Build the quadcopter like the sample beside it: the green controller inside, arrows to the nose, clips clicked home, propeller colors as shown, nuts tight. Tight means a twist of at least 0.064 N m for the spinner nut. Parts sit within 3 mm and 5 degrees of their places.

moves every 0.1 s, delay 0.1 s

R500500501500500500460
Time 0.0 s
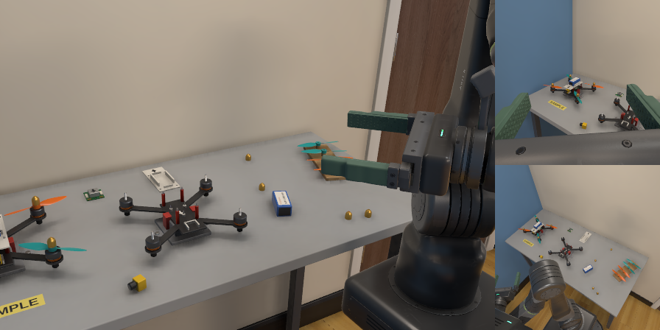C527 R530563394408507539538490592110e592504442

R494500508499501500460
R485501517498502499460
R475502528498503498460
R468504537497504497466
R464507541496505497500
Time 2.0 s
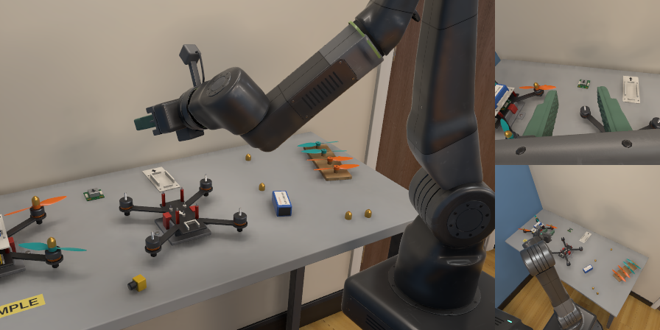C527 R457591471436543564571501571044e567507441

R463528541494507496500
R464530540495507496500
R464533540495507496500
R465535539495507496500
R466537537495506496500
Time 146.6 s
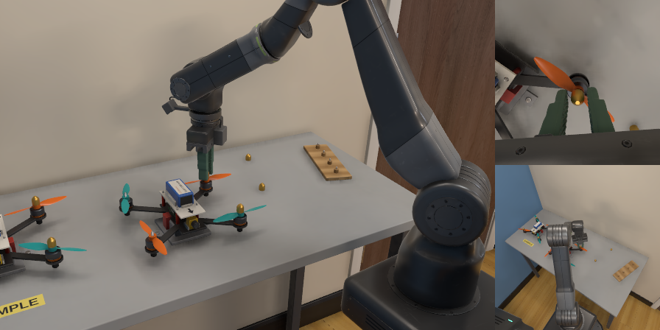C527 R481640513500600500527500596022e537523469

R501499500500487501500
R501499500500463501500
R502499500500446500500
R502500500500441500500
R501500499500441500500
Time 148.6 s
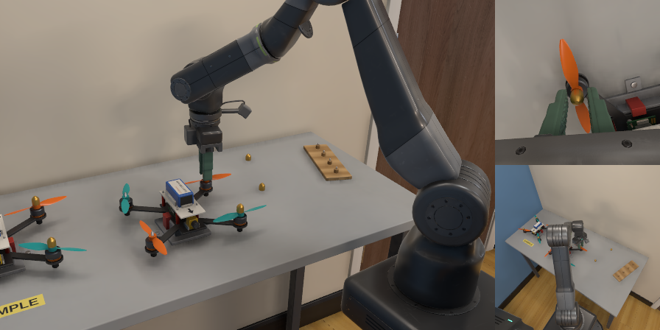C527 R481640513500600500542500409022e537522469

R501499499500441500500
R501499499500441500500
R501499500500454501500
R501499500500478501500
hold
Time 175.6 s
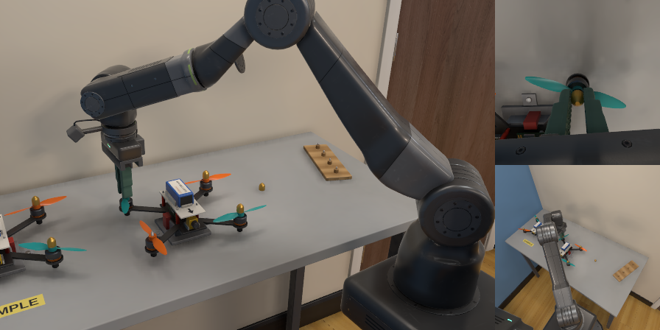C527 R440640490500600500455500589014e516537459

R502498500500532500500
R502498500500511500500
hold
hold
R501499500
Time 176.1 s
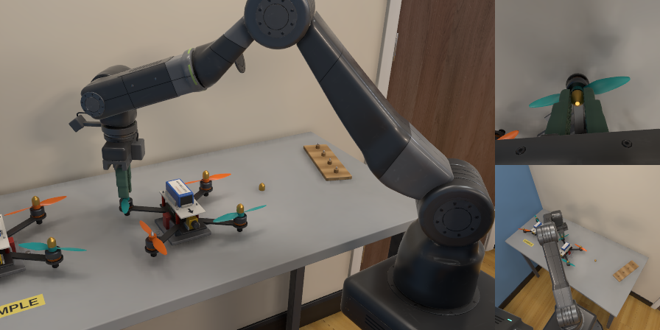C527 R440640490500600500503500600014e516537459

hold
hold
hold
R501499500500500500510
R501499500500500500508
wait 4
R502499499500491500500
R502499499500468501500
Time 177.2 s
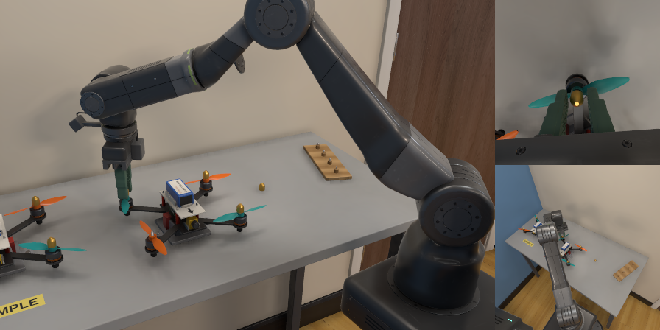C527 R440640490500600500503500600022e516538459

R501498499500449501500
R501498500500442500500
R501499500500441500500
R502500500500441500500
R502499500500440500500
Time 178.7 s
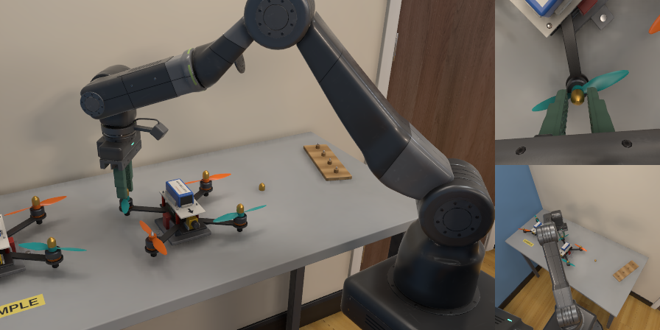C527 R440640490501600500496500400022e516538459

R502499500500441501500
R501499500500441500500
R501499500501441500500
R501499500500441501500
R501498500500441501500
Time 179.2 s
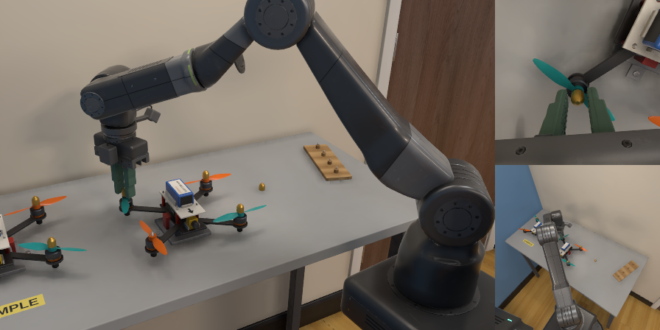C527 R440640490500600500588500453022e516537459

R501499500500450500500
R501499499500473500500
R501499499500492500500
hold
hold
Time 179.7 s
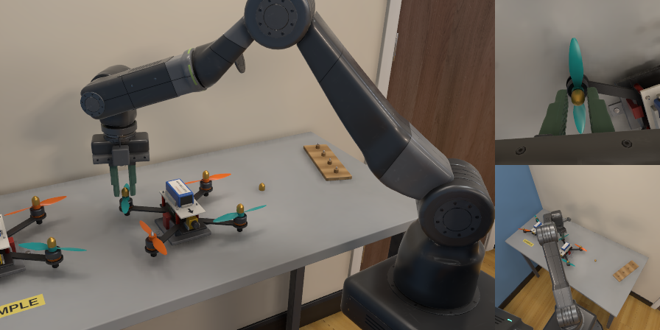C527 R440640490500600500598500520022e516537459

R502499500500500500487
hold
R501499500
hold
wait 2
R501499500500510501500
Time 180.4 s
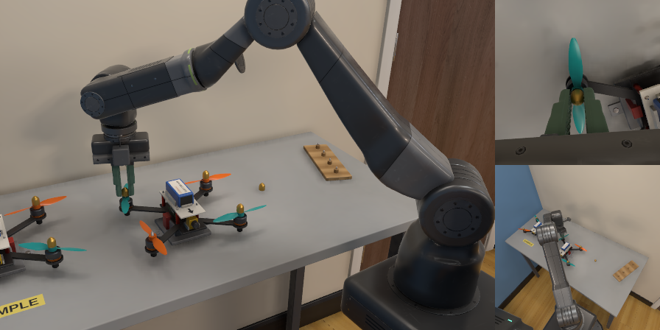C527 R440640490500600500598500520014e516537459

R501499500500533501500
R501499500500551500500
R501499500500558500500
R501499500500559500500
R501499500500559500500
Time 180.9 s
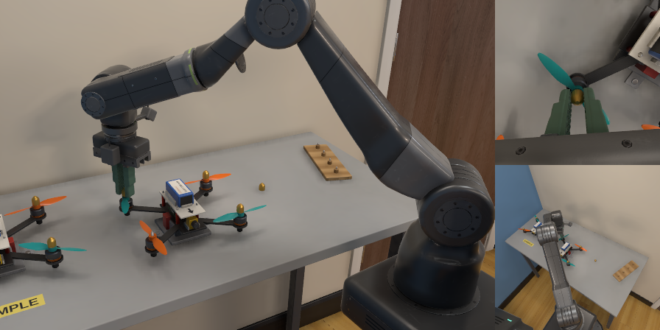C527 R440640490500600500584500446014e516537459

R501499500500559500500
R501499500500559500500
R501499500500559500500
R501499500500559500500
R501499500500559500500
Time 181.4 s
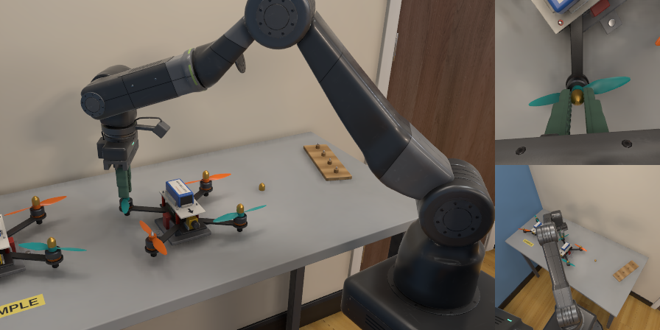C527 R440640490500600500488500401014e516537459

R501499500500559500500
R501499500500559500500
R501499500500559500500
R501499500500560500500
R501499500500560500500
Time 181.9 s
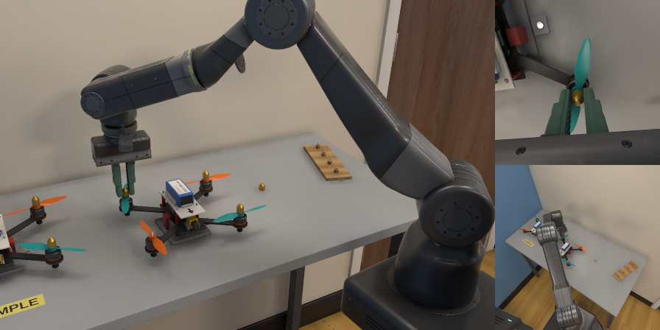C527 R440640490500600500405500468014e516537459

R501499500500559500500
R501499500500559500500
R501499500500559500500
R501499500500559500500
R501499500500559500500
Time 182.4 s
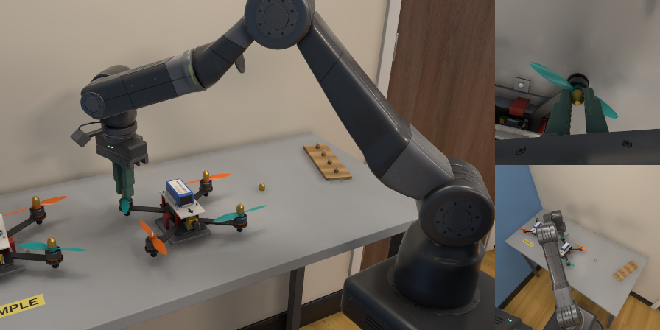C527 R440640490500600500430500572014e516537459

R501499500500559500500
R501499500500550500500
R501499500500527500500
hold
hold
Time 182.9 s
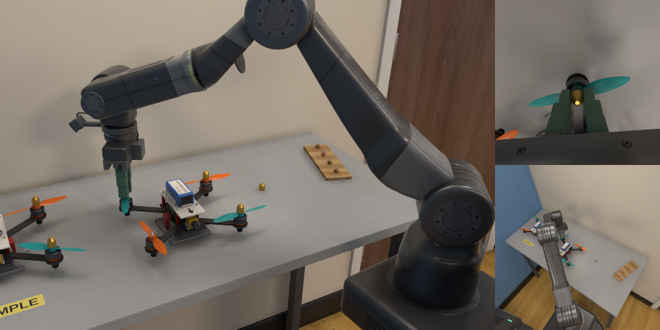C527 R440640490500600500503500600014e516537459

R501499500500500500510
R501499500500500501508
hold
R501499500500500500500
hold
hold
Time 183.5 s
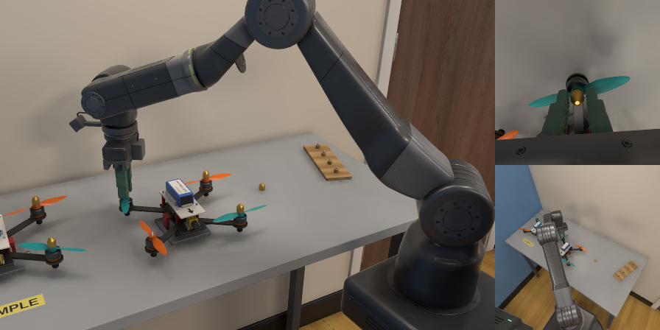C527 R440640490500600500503500600022e516537459

R502498499500498500500
R502499499500480500500
R501499499500456500500
R501499500500444501500
R501499500500442501500
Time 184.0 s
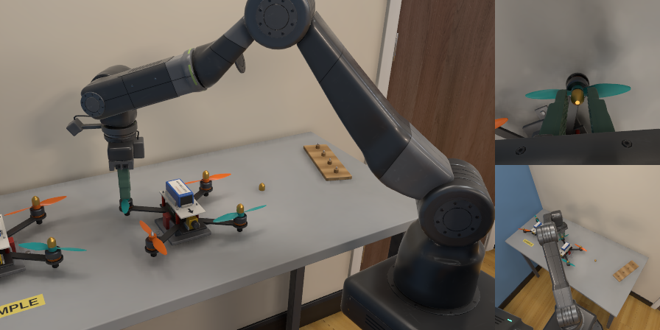C527 R440640490500600500470500596022e516537459

R502499500500441500500
R501499499500440500500
R501499500500441500500
R501499500500441500500
R501499500500441500500
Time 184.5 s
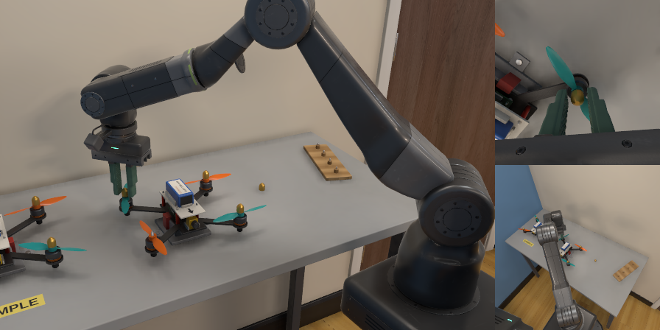C527 R440640490500600500401500515022e516537459

R501499499500441500500
R502499499500441500500
R502499500500441500500
R501499500500441501500
R501499500500441501500
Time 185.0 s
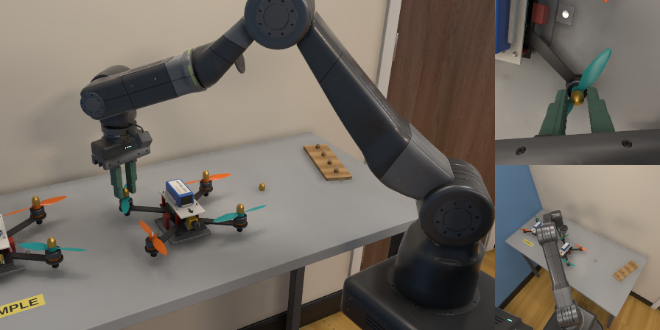C527 R440640490501600500443500418022e516537459

R501499500500441500500
R501499500500441500500
R501499500500441500500
R502499500500441500500
R501499500500441500500
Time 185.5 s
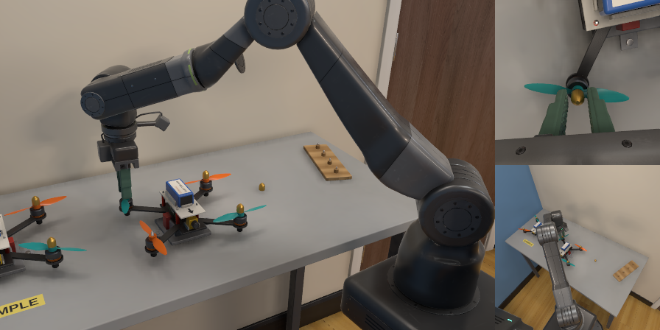C527 R440640490500600500550500413022e516537459

R501499499500441501500
R501499499500440501500
R502499500501442500500
R501499500501461500500
R501499499500485500500
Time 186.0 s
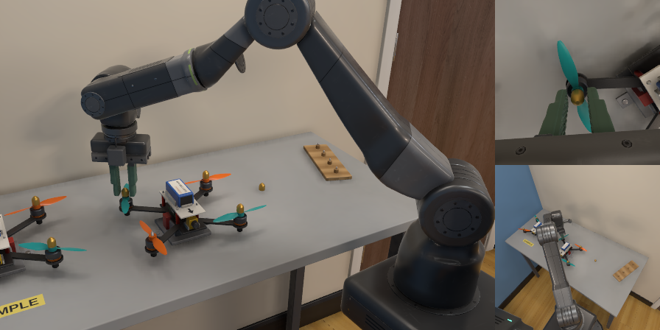C527 R440640490500600500600500507022e516537459

hold
hold
R501499500500500501487
hold
hold
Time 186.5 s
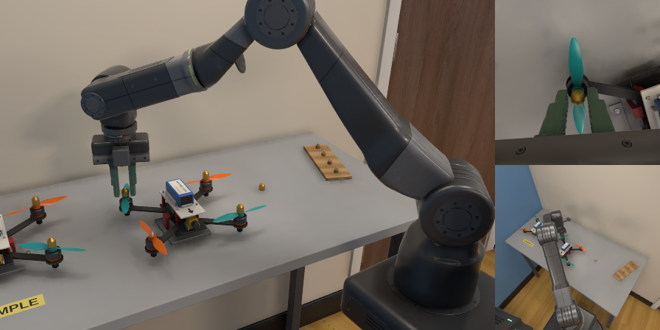C527 R440640490500600500598500520022e516537459

hold
hold
hold
R501499500500502500500
R501499500500520500500
R501499500500544500500
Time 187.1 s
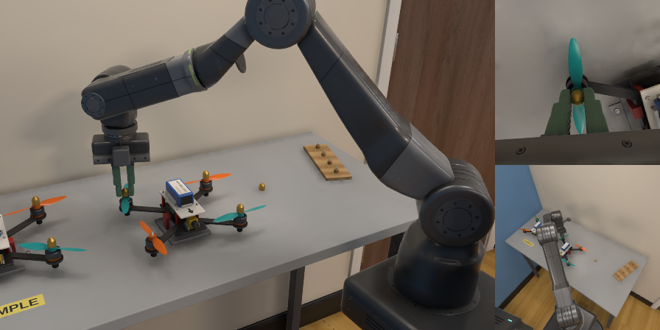C527 R440640490500600500598500519014e516537459

R501499500500556500500
R501499500500558500500
R501499500500559500500
R501499500500559500500
R501499500500559500500
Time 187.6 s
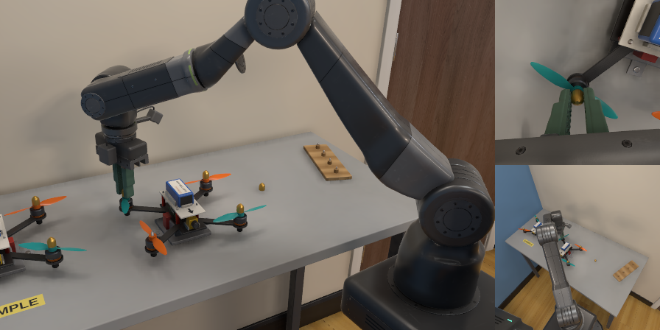C527 R440640490500600500570500429014e516537459

R501499500500559500500
R501499500500559500500
R501499500500560500500
R501499500500560500500
R501499500500559501500
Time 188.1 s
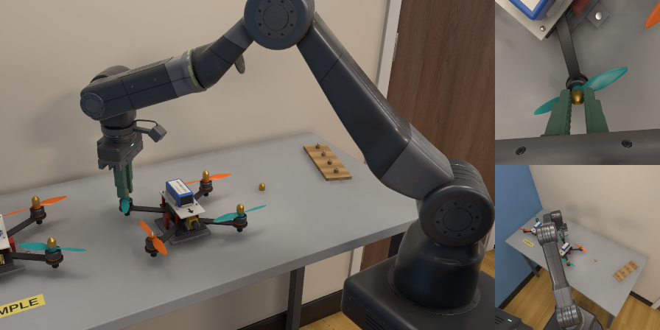C527 R440640490501600500466501406014e515538459

R501498500500559501500
R501498500500559500500
R501498499500559500500
R501498499500559501500
R501498499500559501500
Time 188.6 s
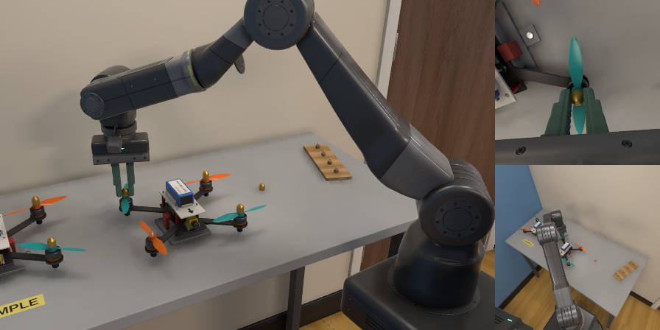C527 R440640490501600500401501490014e516538459

R501498500500559500500
R501498500500559500500
R501498500500559500500
R501498500500559500500
R501498500500558500500
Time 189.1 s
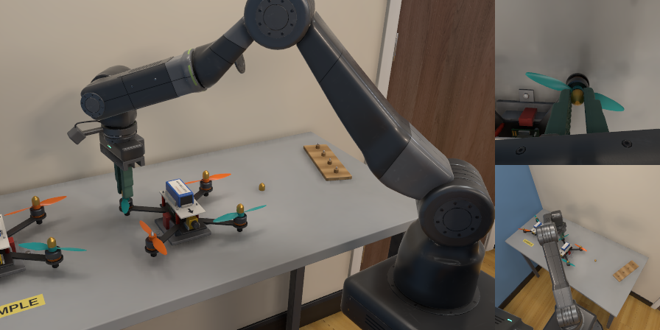C527 R440640490500600500448500585014e516538459

R501498500500539501500
R501498500500516501500
R501498500500503500500
hold
R501498500500500500510
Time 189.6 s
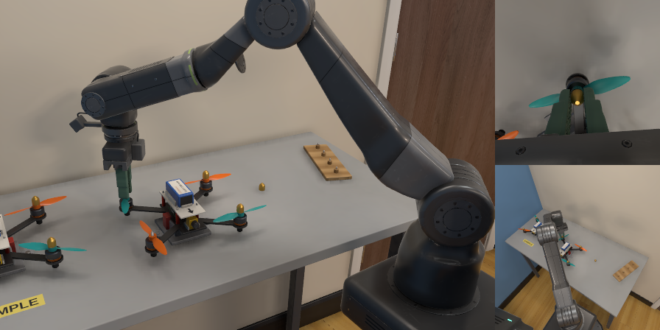C527 R440640490500600500503500600014e516537459

R501498500500500500508
hold
hold
hold
hold
R501500499500498500500
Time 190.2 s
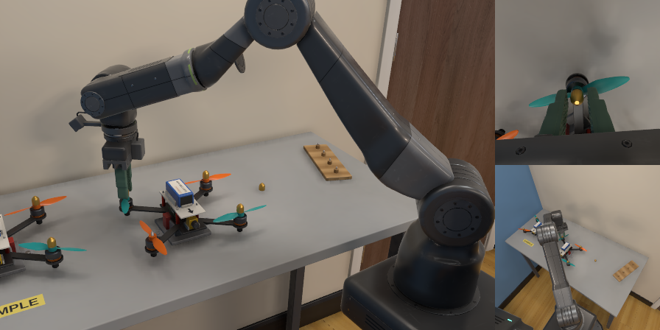C527 R440640490500600500503500600022e516537459

R501500499500480500500
R502499499500456501500
R502499500500444501500
R501499500500442500500
R501499500500441500500
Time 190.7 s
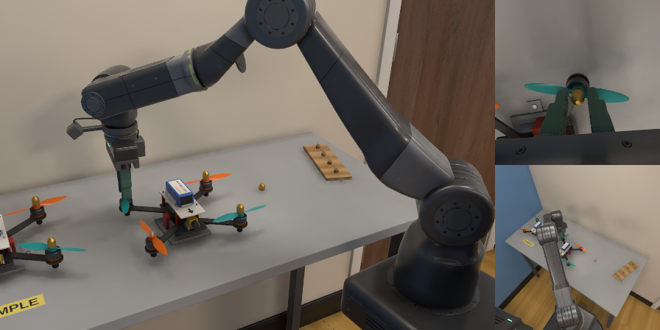C527 R440640490500600500450500587022e516537459

R501499499500441500500
R502499500500441500500
R501499500500441500500
R501499500500441501500
R501499499500440501500
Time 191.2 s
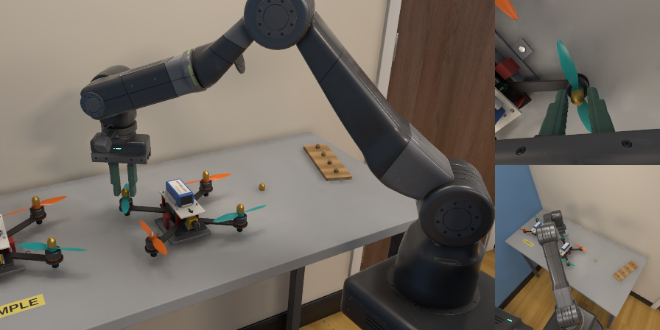C527 R440640490501600500400501493022e516538459

R502499500500441500500
R502499500500441500500
R501499500500441500500
R501499500500441500500
R501499499500441500500
